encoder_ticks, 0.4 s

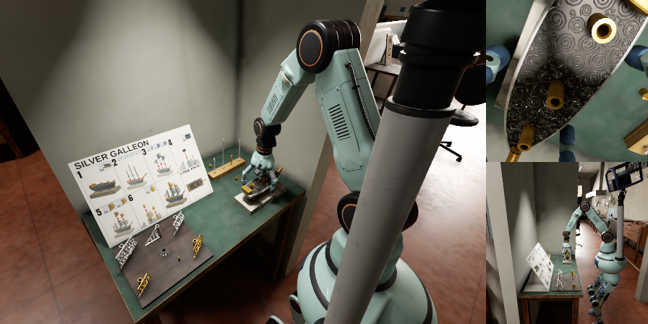R joints 13 27 119 4 27 -17, 398 -97 68, 0 0 -100, 100 0 0, 113, tips 0 -65 147, 55 32 146, -55 32 146. Torso joints 285. Base. Camera -75 465 705, 58 -56 -60, -67 -74 5
2199,2356,3401,2096,2356,1854,113,0,-65,147,55,32,146,-55,32,146,285,0,0,2048

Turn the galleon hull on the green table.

2199,2355,3402,2096,2356,1854,100,0,-58,147,49,28,146,-49,28,146,285,0,0,2048
